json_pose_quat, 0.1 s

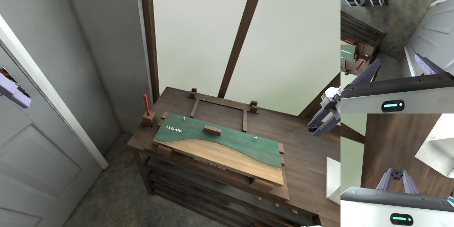R 419 -669 81, -2 -9 -100, -91 41 -2, 40. L 431 351 337, 20 -1 -98, -11 99 -3, 128. Base. Head -9 46. Camera 150 -12 548, 69 -10 -72, -15 -99 0
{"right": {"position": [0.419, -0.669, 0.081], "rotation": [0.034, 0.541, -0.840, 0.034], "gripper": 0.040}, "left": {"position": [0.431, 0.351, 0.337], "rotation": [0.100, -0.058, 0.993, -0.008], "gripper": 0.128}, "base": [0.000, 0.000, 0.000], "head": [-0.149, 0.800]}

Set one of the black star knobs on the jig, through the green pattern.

{"right": {"position": [0.432, -0.628, 0.101], "rotation": [-0.014, 0.625, -0.779, 0.037], "gripper": 0.030}, "left": {"position": [0.430, 0.351, 0.337]}, "head": [-0.147, 0.799]}
